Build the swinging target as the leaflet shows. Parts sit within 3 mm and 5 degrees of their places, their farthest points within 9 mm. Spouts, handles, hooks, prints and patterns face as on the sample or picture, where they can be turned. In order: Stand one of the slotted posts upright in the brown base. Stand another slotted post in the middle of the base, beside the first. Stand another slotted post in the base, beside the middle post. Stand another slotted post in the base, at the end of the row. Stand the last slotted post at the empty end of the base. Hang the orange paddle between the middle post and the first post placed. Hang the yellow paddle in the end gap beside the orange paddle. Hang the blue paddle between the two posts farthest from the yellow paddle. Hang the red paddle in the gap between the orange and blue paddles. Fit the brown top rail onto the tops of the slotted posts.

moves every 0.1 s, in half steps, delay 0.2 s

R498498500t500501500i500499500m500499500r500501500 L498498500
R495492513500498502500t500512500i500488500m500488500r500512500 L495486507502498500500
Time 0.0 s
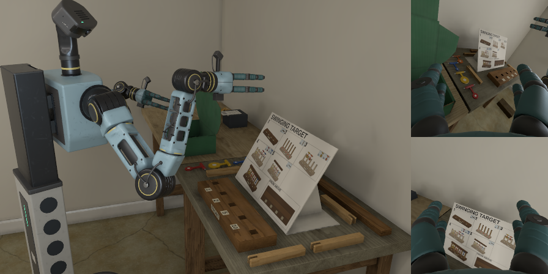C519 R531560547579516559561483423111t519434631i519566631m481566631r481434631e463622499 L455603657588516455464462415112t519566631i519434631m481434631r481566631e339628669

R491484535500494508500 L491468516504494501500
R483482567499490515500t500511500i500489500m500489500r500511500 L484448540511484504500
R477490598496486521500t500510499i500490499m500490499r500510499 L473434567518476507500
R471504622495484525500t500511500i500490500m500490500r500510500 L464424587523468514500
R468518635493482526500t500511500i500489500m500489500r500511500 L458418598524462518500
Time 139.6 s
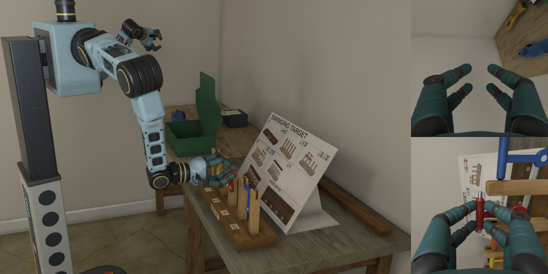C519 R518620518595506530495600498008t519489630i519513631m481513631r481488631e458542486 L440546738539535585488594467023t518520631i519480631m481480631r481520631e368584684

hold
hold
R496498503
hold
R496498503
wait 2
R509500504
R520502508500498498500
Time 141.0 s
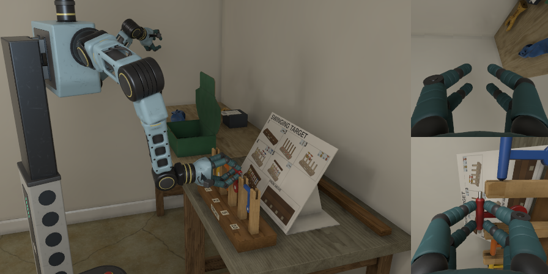C519 R523622521595505531496600497008t519489630i519513631m481513631r481488631e459545487 L440546738539535585488594467023t518520631i519480631m481480631r481520631e368584684

R496526501
R496526501
R498524500e509522515
R498516500
R498508500
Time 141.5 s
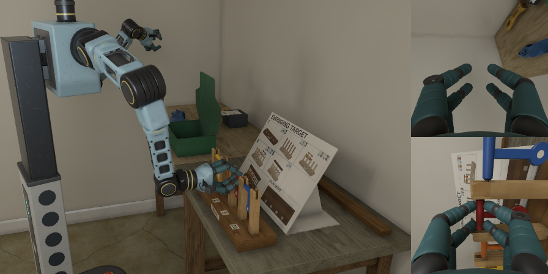C519 R523627521595505531496600497008t519489630i519513631m481512631r481488631e460550489 L440546738539535585488594467023t518520631i519480631m481480631r481520631e368584684

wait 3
Rt500506497i500488495m500489495r500511495
Rt500502499i500496498m500496498r500504498
Rt500499500i500501500m500501500r500499500
Rt500497500i500503500m500503500r500497500
Rt500495500i500505500m500505500r500495500
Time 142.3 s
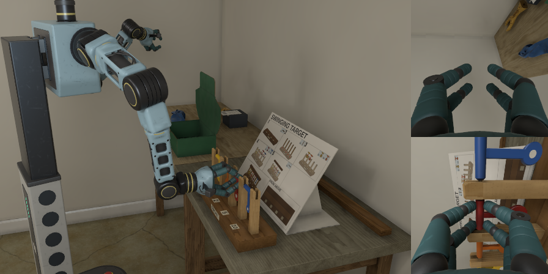C519 R523629521595505531495600497010t519488630i519514631m481514631r481487631e461551490 L440546738539535585488594467023t518520631i519480631m481480631r481520631e368584684

Rt500493500i500506500m500506500r500493500
Ri500504500m500504500r500495500
hold
R494498499
R476498493
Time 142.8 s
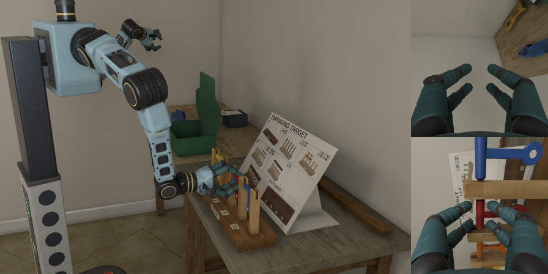C519 R523629521595505531495600497023t519481631i519520631m481519631r481481631e461551490 L440546738539535585488594467023t518520631i519480631m481480631r481520631e368584684

R456496486t500493500i500506500m500507500r500493500
R440490473496502503500t500487500i500513500m500513500r500487500
R437482462493508504500
R453468446484518511500
R473456436477530517500m500504500r500496500
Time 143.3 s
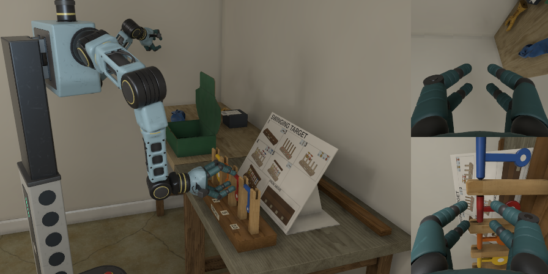C519 R515628517595507529494600495043t519470631i519529631m481529631r481471631e459549488 L440546738539535585488594467023t518520631i519480631m481480631r481520631e368584684

R493446426470540524500
R503442422467546529500
R507440423468548533500
R506442427469548537500
R501444433469548539500
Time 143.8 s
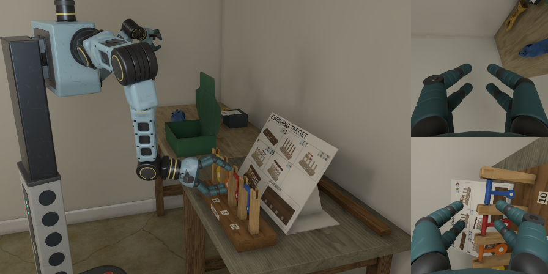C519 R514618502597526500474595480049t519467631i519533631m481533631r481467631e455530483 L440546738539534586488594467023t518520631i519480631m481480631r481520631e368584684

R498446439471548540500
R492450449474548542500
R490456459478546543500
R487464474484542540500
R485472485487536537500
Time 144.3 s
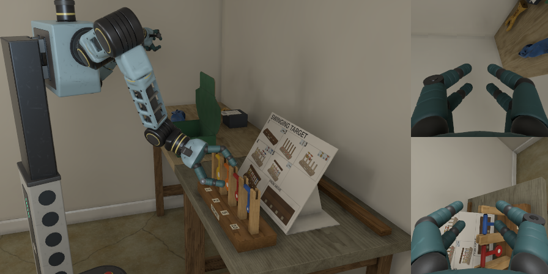C519 R513608488579548462442578477049t519467631i519533631m481533631r481467631e448514482 L440546738539534586488594467023t518520631i519480631m481480631r481520631e368584684

R486480493492528530500
R487486498494520524500
Re495504497
R494496501499506506500
R496498501
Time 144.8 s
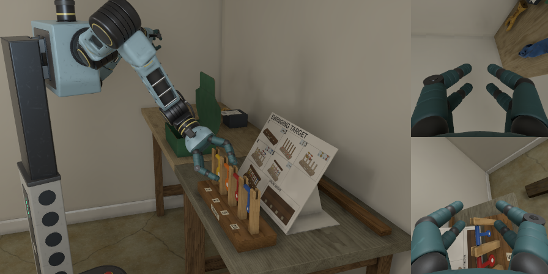C519 R511605486560559446424563485049t519467631i519533631m481533631r481467631e447511482 L440546738539535585488594467023t518520631i519480631m481480631r481520631e368584684

hold
hold
hold
B502496501
B505490504
B509482507
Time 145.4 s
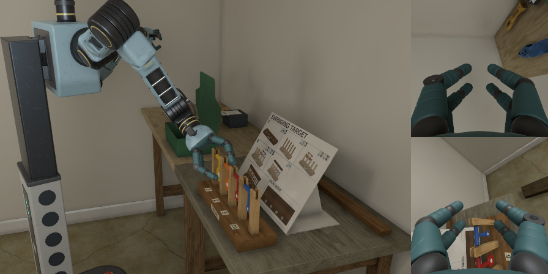C519 R511604486559560445423562486049t519467631i519533631m481533631r481467631e447511482 L440546738539535585488594467023t518520631i519480631m481480631r481520631e368584684

B512474509
B516467511
B519461513
B522455515
B525450517
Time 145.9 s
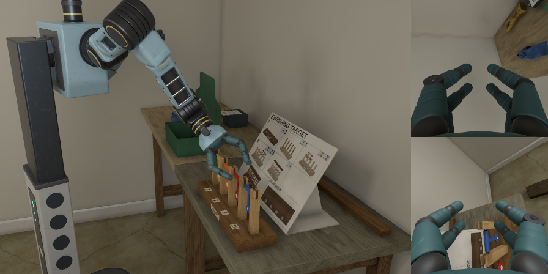C519 R525604484560560447424562483049t519467631i519533631m481533631r481467631e464512476 L447546734536535587489594467023t518520631i519480631m481480631r481520631e379584676

B527446519
B529443520
B530440521
B531438522
B531438522
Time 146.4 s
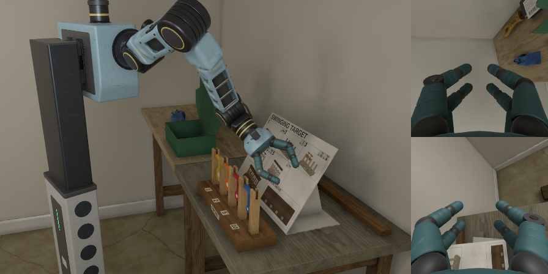C519 R559604479564560451425562478049t519467631i519533631m481533631r481467631e500512467 L464546723530535589492594466023t518520631i519480631m481480631r481520631e400584660

B531438522
B531439521
B530440521
B528443520
B526447518
